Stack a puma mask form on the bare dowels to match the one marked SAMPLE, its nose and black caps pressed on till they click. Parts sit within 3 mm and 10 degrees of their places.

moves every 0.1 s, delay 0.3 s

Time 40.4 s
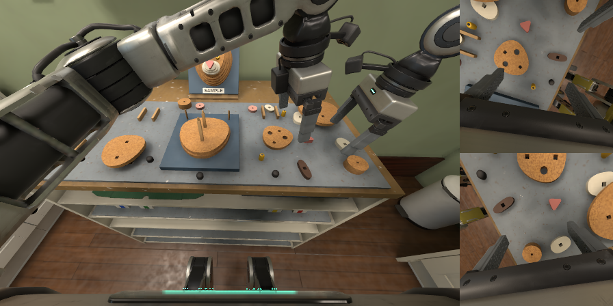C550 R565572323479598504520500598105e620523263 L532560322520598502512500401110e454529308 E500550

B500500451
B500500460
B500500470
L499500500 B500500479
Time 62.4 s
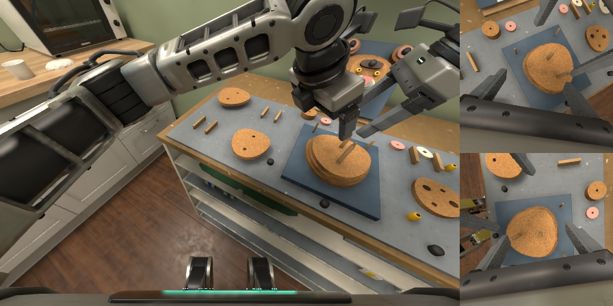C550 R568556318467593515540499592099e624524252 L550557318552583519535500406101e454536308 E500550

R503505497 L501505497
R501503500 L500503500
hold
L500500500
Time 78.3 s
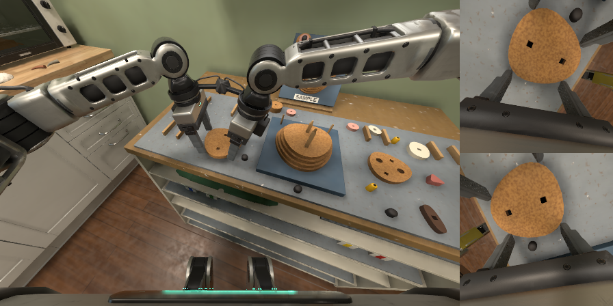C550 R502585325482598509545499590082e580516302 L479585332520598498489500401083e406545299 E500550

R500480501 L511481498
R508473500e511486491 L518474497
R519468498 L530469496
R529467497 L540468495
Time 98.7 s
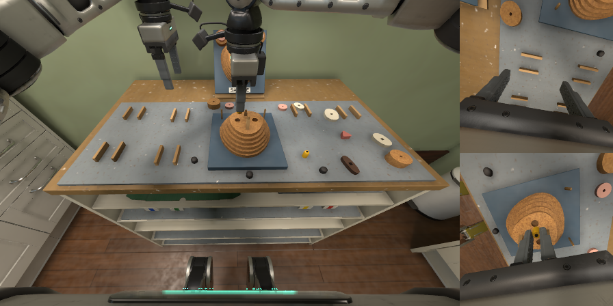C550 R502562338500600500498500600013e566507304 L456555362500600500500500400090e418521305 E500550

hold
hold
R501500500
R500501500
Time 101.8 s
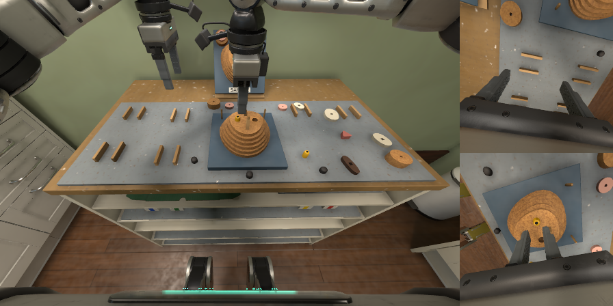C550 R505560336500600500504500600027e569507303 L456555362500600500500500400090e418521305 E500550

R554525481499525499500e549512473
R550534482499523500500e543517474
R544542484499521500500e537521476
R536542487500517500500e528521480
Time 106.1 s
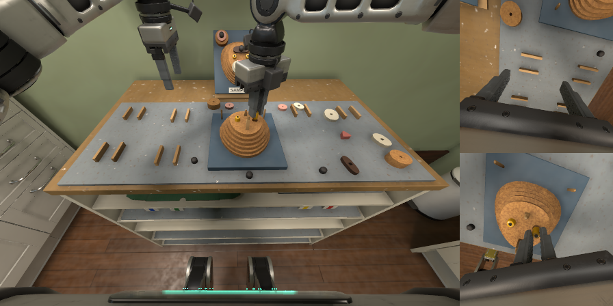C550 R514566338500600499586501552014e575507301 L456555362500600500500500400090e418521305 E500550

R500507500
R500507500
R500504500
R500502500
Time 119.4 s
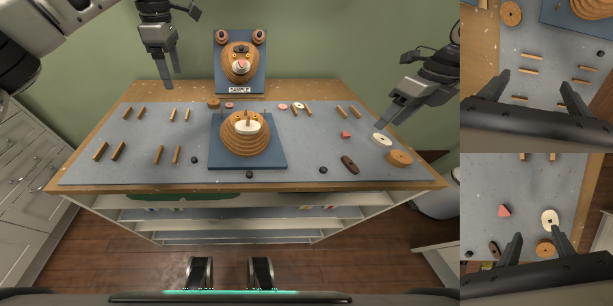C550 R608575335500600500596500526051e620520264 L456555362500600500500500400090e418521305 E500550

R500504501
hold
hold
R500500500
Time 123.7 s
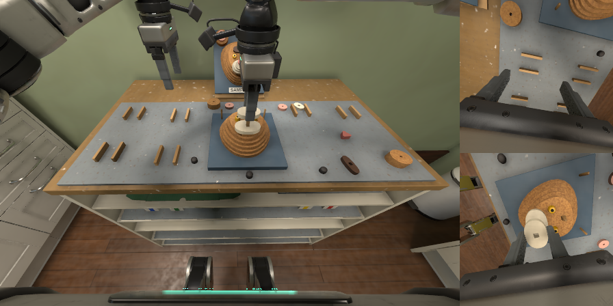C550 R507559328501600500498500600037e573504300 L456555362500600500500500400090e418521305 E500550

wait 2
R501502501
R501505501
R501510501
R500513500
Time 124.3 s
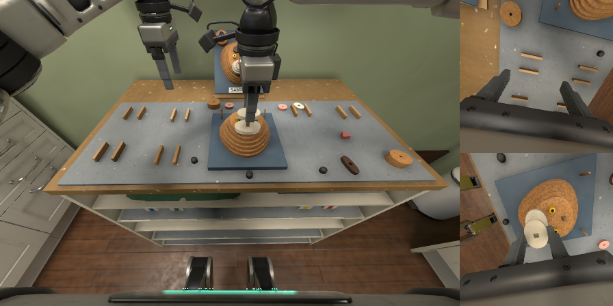C550 R508560328501600500498500600037e574504300 L456555362500600500500500400090e418521305 E500550

R500514500
R500514500
R500510500
R500505500
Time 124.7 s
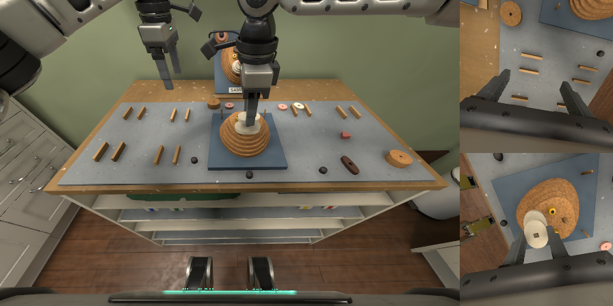C550 R508564329501600500498500600037e574506301 L456555362500600500500500400090e418521305 E500550

R500502500
hold
hold
R500501500500500500514
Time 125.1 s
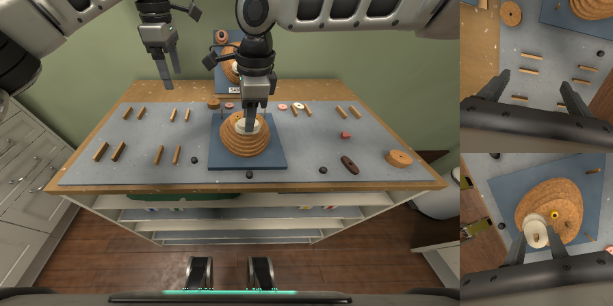C550 R508567329501600500498500600037e574508302 L456555362500600500500500400090e418521305 E500550

R500501500500500500509
hold
hold
R500497500e499495498
R500492500
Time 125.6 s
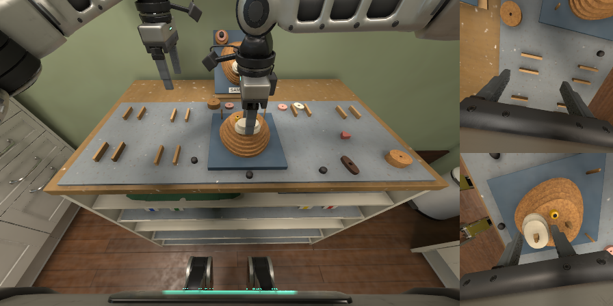C550 R508568329500600500498500600046e574508302 L456555362500600500500500400090e418521305 E500550

R505488499500501500500
R515486498500503500500
R531491497500507500500
R547500495500511500500
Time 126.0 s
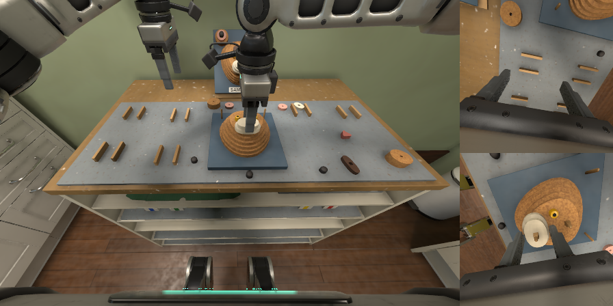C550 R508565329501600500498500600046e575506301 L456555362500600500500500400090e418520305 E500550

R558507493500513500517e548505475
R562510492500513500500e549507470
R563510492499513500500e547512467
R563511493499513500500e543515464
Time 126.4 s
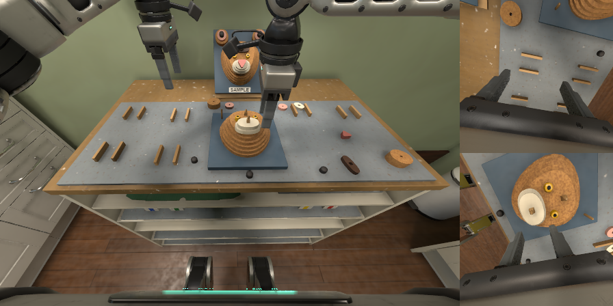C550 R524563327500600500511499599046e591506293 L456555362500600500500500400090e418520305 E500550

R563511493500514500500e538517462
R563510492500514499500e534517460
R562510492499514499500
R562511493500513500500
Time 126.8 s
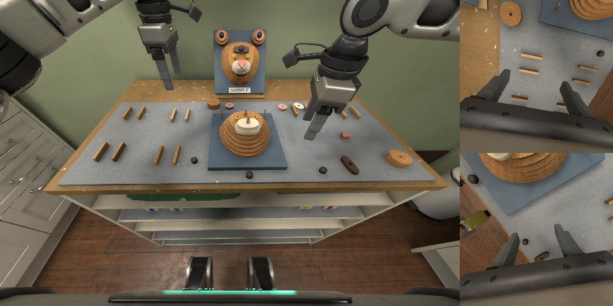C550 R551568324500600500530500595063e610513277 L456555362500600500500500400090e418521305 E500550

R563511493500513500500
R563511492500514499500
R562511493500514499500
R560511493500513499500
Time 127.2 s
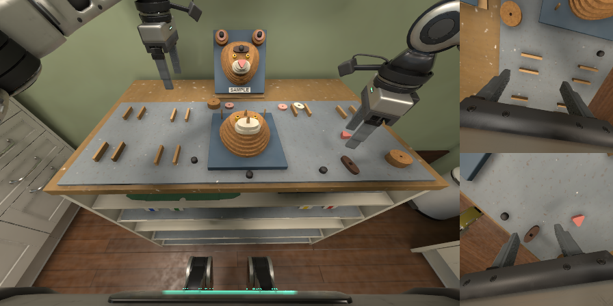C550 R578573321499600500549500587063e622522260 L456555362500600500500500400090e418521305 E500550

R550511494500510500500
R535511496500507500500
R520509499500505499500
R508507500
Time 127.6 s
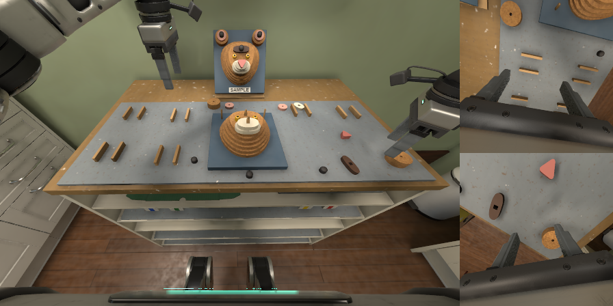C550 R605578317499600500566500575063e626529247 L456555362500600500500500400090e418521305 E500550

hold
R500501500
hold
hold
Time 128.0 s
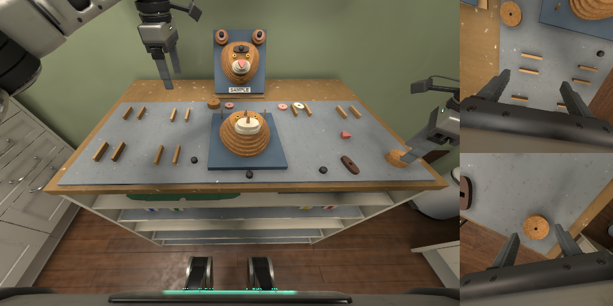C550 R612581316500600500570500572063e626530246 L456555362500600500500500400090e418521305 E500550

R499502500
R499505500
R499509501500499500500
R499511501
R499511500
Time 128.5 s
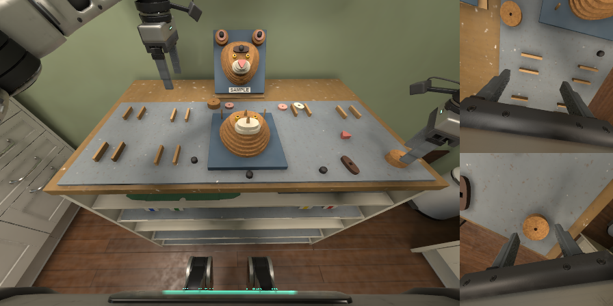C550 R612582316500600500570500572063e626530246 L456555362500600500500500400090e418521305 E500550

R499510500
R500507500
R500503500499500500460
R500501500500500500460
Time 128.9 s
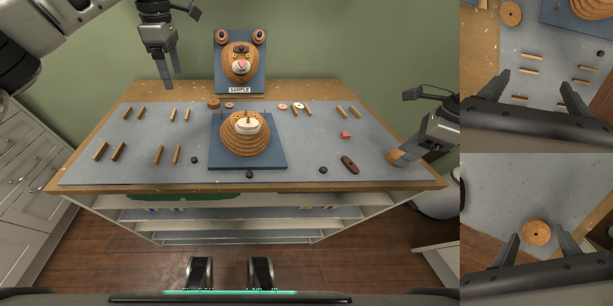C550 R612586317500600500569500572063e626531246 L456555362500600500500500400090e418521305 E500550

R500500500500500500460
R500500500500500500490
R500500500500500500490
R500496500500500500490
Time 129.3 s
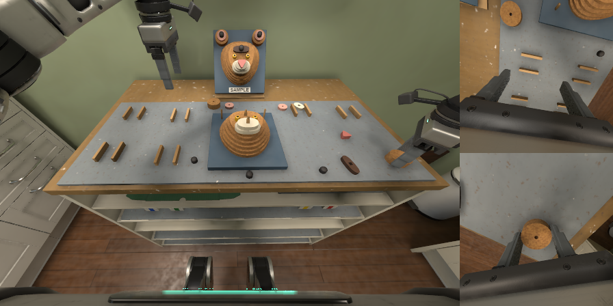C550 R612588317500600500569500572048e626531246 L456555362500600500500500400090e418521305 E500550

R499491501
R492485504500502500500
R483482508500504500500
R470484515500508500500e494484522
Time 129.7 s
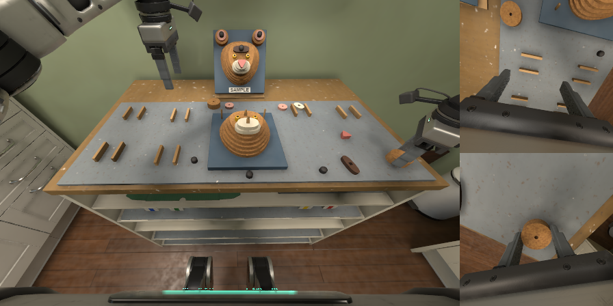C550 R611586317500600500569500572048e626531246 L456555362500600500500500400090e418521305 E500550

R458488521500511500500e491482532
R450490525500513500500e487480537
R447494525500514500500
R447493527500514500500
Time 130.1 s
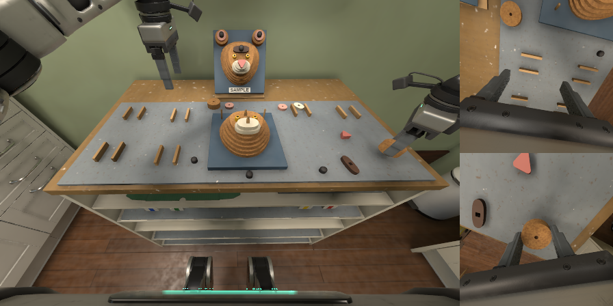C550 R599579323500600500577500564048e624525255 L456555362500600500500500400090e418521305 E500550

R446494526500514501500
R446493526501514501500
R446493526501514500500e467486539
R446493527500514500500e462486538
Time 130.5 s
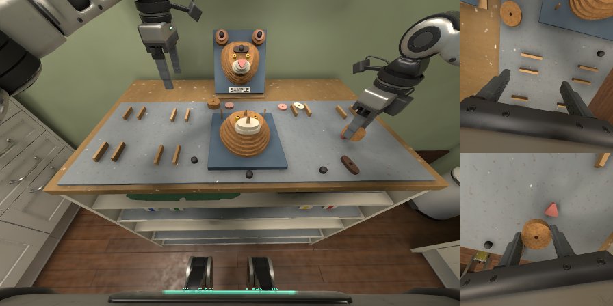C550 R576576334500600499589500546048e614518274 L456555362500600500500500400090e418521305 E500550

R446493527500514500500e459490536
R446494526501514500500e457494533
R447494526501514500500e454495529
R449494525501513501500e453496525
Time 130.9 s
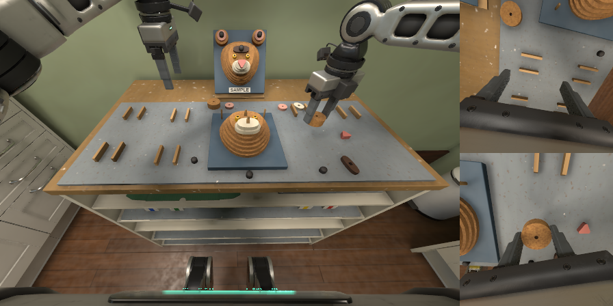C550 R555574344500600499596500529048e603513287 L456555362500600500500500400090e418521305 E500550

R454496522500512501500
R466500516500509500500
R480504510501505500500
R492505505
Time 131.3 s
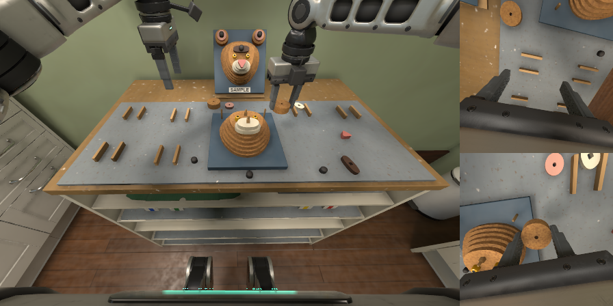C550 R530571356500600499600500507048e577511302 L456555362500600500500500400090e418521305 E500550

R498504502
hold
R500501500500500500500
hold
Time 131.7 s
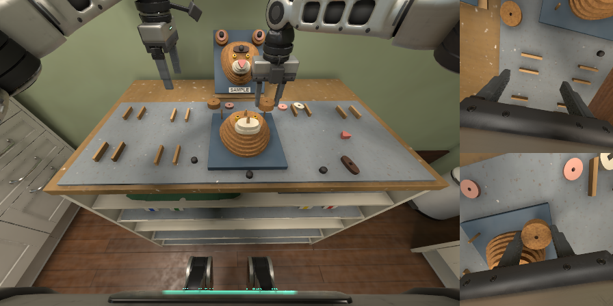C550 R525573359500600500600500502048e572513304 L456555362500600500500500400090e418521305 E500550

hold
R501500500
hold
R501503501
R501505501
R501508500
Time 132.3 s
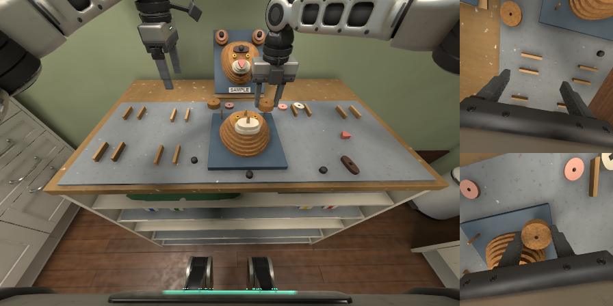C550 R525573359500600500600500502048e572513304 L456555362500600500500500400090e418521305 E500550

R501510500
R501514500
R500516500
R500516500
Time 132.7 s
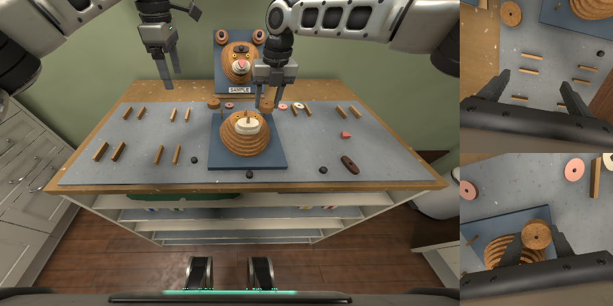C550 R525575359500600500600500502048e572515305 L456555362500600500500500400090e418521305 E500550

R500514500
R501510500
R501505500
hold
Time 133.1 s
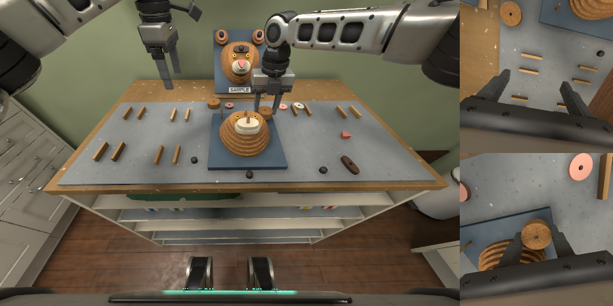C550 R525581359500600500600500502048e572517305 L456555362500600500500500400090e418521305 E500550

hold
R500501500500500500514
R500501500500500500508
hold
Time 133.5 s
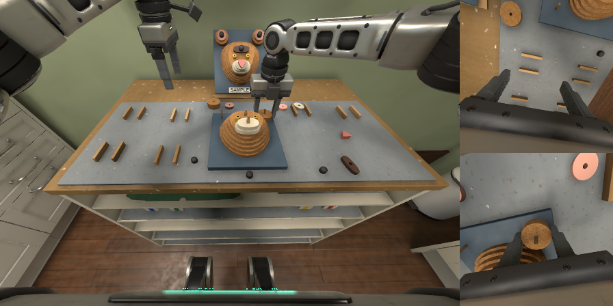C550 R525584359500600500600500502048e572519305 L456555362500600500500500400090e418521305 E500550

hold
R500497500 L504502502500498499500
R500491500 L511506505500496497500
R502484498e502489497 L523513511501492493460
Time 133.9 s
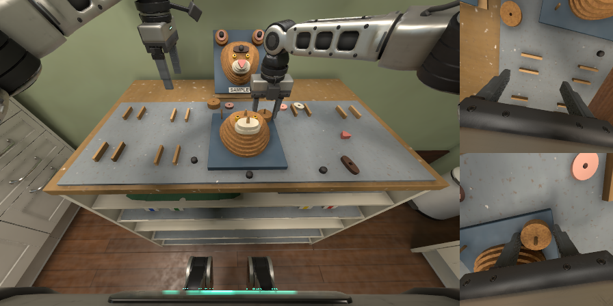C550 R525584359500600500600500502056e572519305 L456555362500600500500500400090e418521305 E500550

R505478495e506485495 L537521518502486489460
R514479487500499500500e518485490 L548526523502482486460
R527487476500498500500 L553529525503480484500
R538495467500497500478 L553529526505480484500
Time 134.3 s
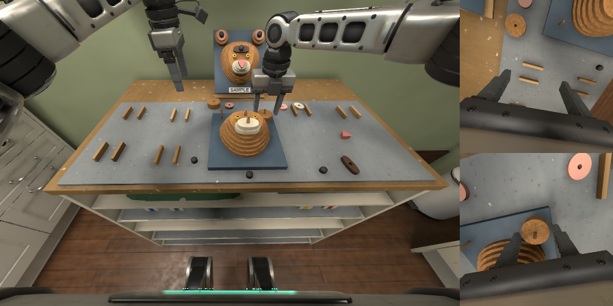C550 R526579358500600500600500502056e573517305 L464559366508600501510500400072e421522306 E500550

R543500461499496500500 L551528526507480485500
R545504458499496499500 L542525523506483488500
R546505458500496499500e547502461 L529521516505488491500
R546504458500496500500e544505457 L516515510504494495500
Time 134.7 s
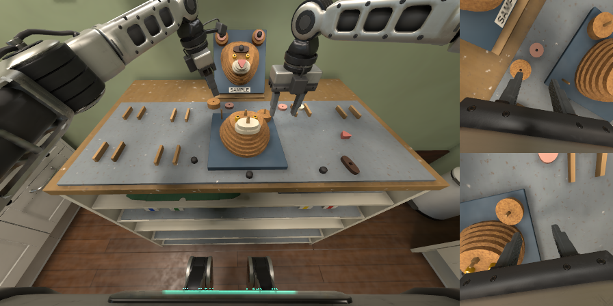C550 R541575345500600500600500507034e592512294 L488573378530594514541500409047e436532309 E500550

R546504457499496500500e541511454 L506509504502498498500
R545505458499496500500e537514451 L501504501
R543505461499496500500e532518450
R536506467499497499500
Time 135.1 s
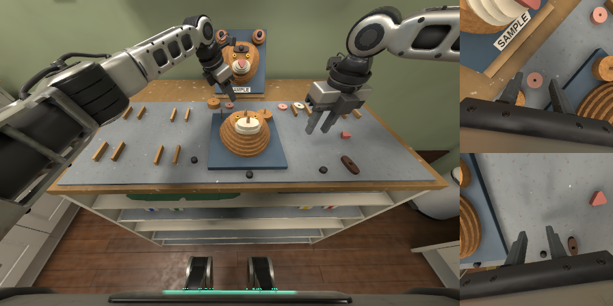C550 R561576327500600501599500512034e612514276 L497579383536591521551500414047e440537309 E500550

R525508477499498499500
R514509488 L500501501
R506507495
R502504499
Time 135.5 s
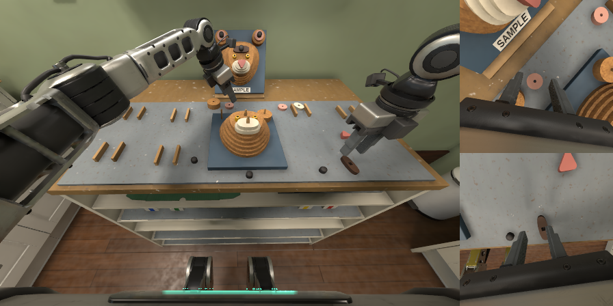C550 R575579313500600500599500517034e622522258 L497580383536591522551500414047e440537309 E500550

hold
hold
hold
L500502499
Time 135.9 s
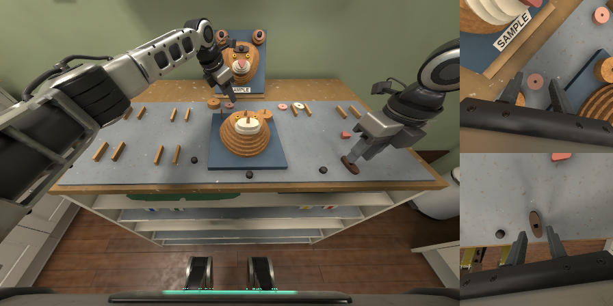C550 R577581312500600500599500517034e623523256 L497580383536591522551500414047e440537309 E500550

L500505499
L499510499500499499500
R500500500500499500500 L499514499
L499514499
L500512499
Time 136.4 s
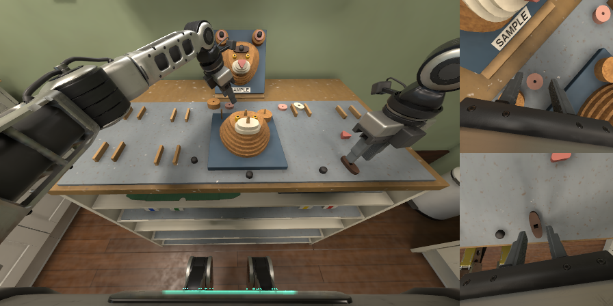C550 R577581312500600500599500517034e623523256 L497582382536591522552500414047e439539309 E500550

L500508500
L500504500500500500460
L500501500500500500460
L500500500500500500461
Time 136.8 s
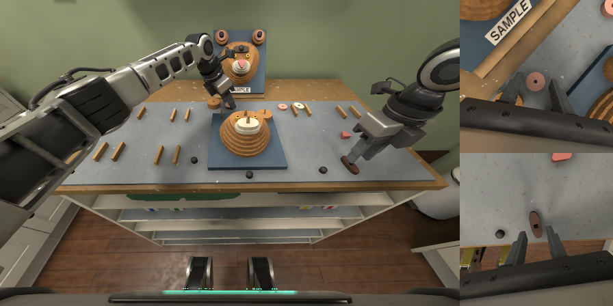C550 R577581312500600500598500518034e623523256 L496587382537590522552500415047e438542309 E500550

hold
L500499500
L500495500
L502489499
L509482493500502500500e499489501
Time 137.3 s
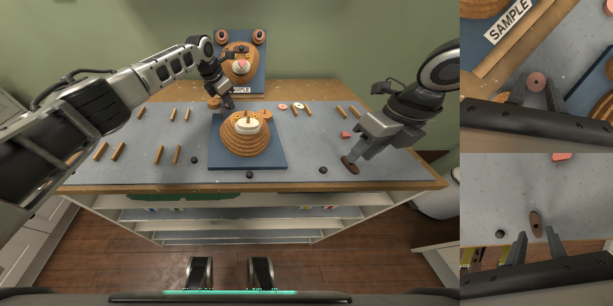C550 R577581312500600500598500518034e623523256 L496588382537590522552500415033e438542309 E500550

L519477485500505500500e501486502
L532477475500509501500
L543479466500511500500
L548481463500512500500
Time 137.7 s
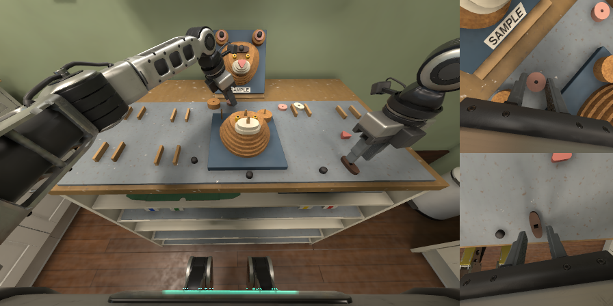C550 R577581312500600500598500518034e623523256 L500581379537590521549500413033e438538309 E500550

L546484464500512500500
L536491472500510500500
L523498482500506500500
L511503492
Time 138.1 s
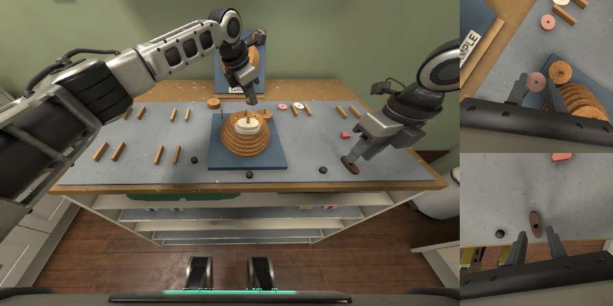C550 R577581312500600500598500518034e623523256 L520572364540591515533501406033e444535309 E500550

L504505497499501499500
hold
L500501500500500500500
hold
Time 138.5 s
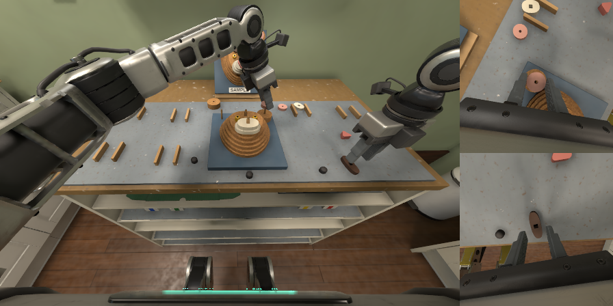C550 R577581312500600500598500518034e623523256 L526572359540591512528500404033e448535309 E500550

hold
L499500501
L499501500
L498503500
L499506500
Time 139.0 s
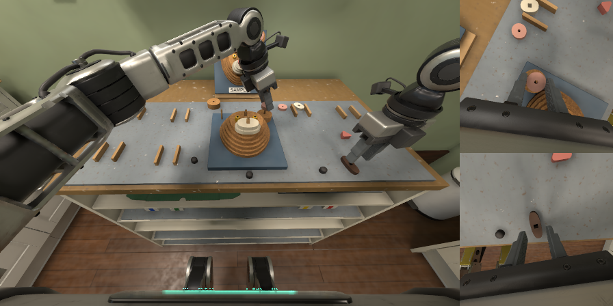C550 R577581312500600500598500518034e623523256 L526573359541591512528500404033e448536309 E500550

L499508500
L499509500
L499509500
L500509500
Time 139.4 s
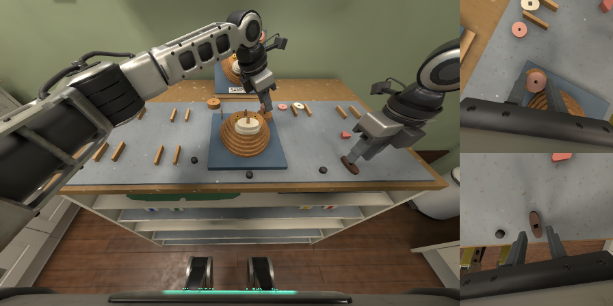C550 R577581312500600500598500518034e623523256 L526575359541591512528500404033e447537309 E500550

L500506501
L500503501
L500502500
Le498497500
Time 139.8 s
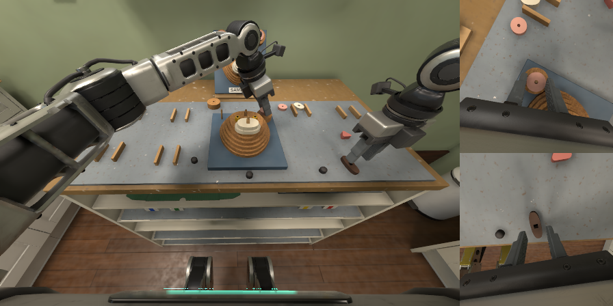C550 R577581312500600500598500518034e623523256 L526579359541590512528500404033e447539309 E500550

hold
hold
L500501500500500500514
L500501500500500500508
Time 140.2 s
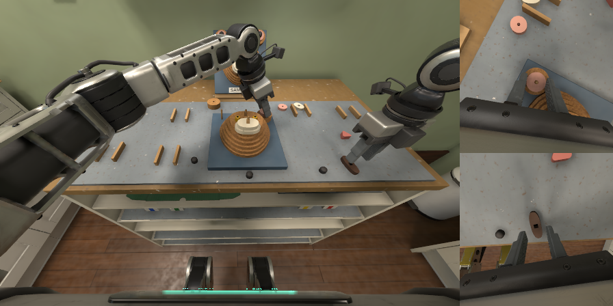C550 R577581312500600500598500518034e623523256 L526579359541590512528500404033e446539309 E500550

hold
hold
L500499500
L500495500
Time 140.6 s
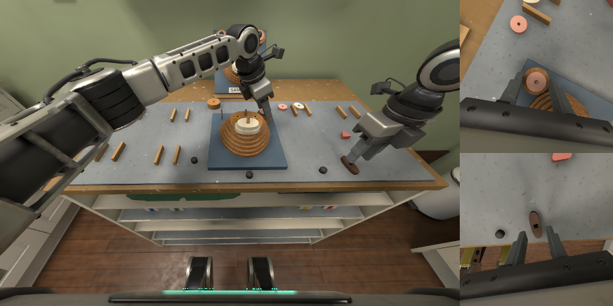C550 R577581312500600500598500518034e623523256 L525579359541590512528500404042e446539309 E500550

L499490501
L491486505500497501500
L480486511499493502522
L465493521499488503500
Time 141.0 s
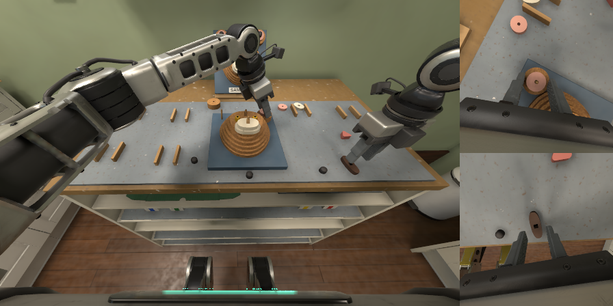C550 R577581312500600500598500518034e623523256 L525578359541590512528500404041e446538309 E500550

L453501528498484504500
L445505532498482505500
L444506532497482505500
L445507531497482505500e490495499
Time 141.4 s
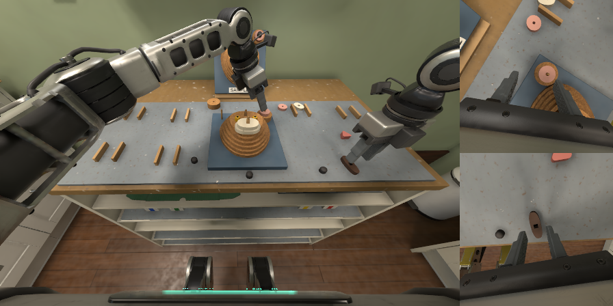C550 R577581312500600500598500518034e623523256 L514574366536592516540500409063e441535309 E500550

L449507529498483504500e495494501
L461508522498487503500
L476510513498491502500
L489509506
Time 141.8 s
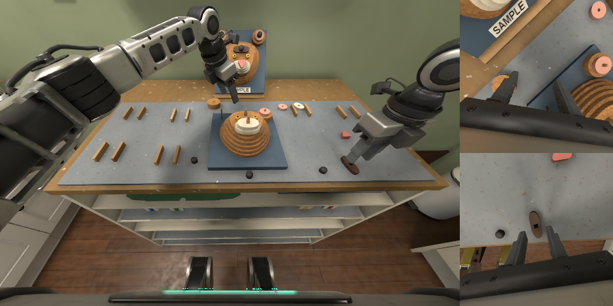C550 R577581312500600500598500518034e623523256 L490576379525595520564500423063e436533309 E500550

L497506502
hold
hold
hold
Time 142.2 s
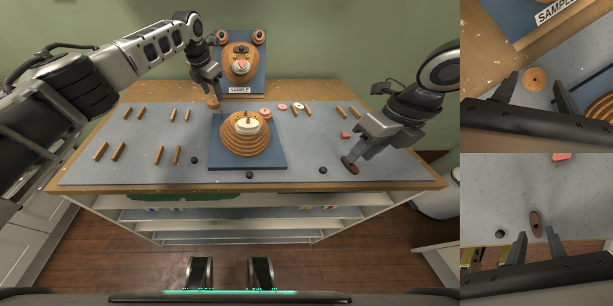C550 R577581312500600500598500518034e623523256 L481580384520596520572500430063e437534309 E500550

hold
L500502500
L500505500
L500509500501499500500
L500512499
